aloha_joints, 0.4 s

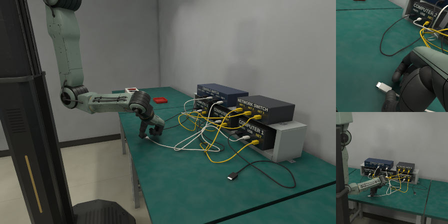R joints 41 -8 105 40 -99 -58, 376 -70 816, -20 28 -94, 86 50 -4, 11, tips 22 35 129, 23 78 131, 8 52 89, -13 49 80. Torso joints 720. Base. Camera 216 -923 1211, 28 91 -30, 95 -30 -2
[0.711, -0.139, 1.828, 0.694, -1.734, -1.012, 0.09, 0.022, 0.035, 0.129, 0.023, 0.078, 0.131, 0.008, 0.052, 0.089, -0.013, 0.049, 0.080, 0.720, 0.000, 0.000, 0.000]

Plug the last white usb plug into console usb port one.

[0.708, -0.156, 1.780, 0.689, -1.676, -1.042, 0.09, 0.021, 0.035, 0.129, 0.023, 0.078, 0.130, 0.008, 0.052, 0.090, -0.013, 0.049, 0.079, 0.720, 0.000, 0.000, 0.000]
